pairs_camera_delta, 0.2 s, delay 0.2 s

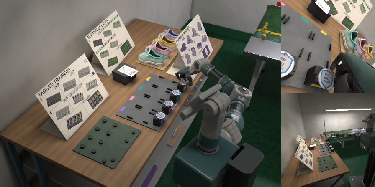R 267 -67 1984, 5 70 71, -72 -47 52, 31, tips 16 16 108, 16 79 109, 6 43 72, -10 41 64, -22 39 58. Base. Camera 2115, 0 -76 -65

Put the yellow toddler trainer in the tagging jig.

position x=+0 y=-4 z=-4 grip=+4 thumb thumb_x=-1 thumb_y=-3 thumb_z=+3 index index_x=-1 index_y=+3 index_z=+3 middle middle_x=+0 middle_y=+0 middle_z=+2 ring ring_x=+0 ring_y=+0 ring_z=+2 little little_x=+0 little_y=+0 little_z=+1 | base forward=+0 left=+0 turn_left=+0.0
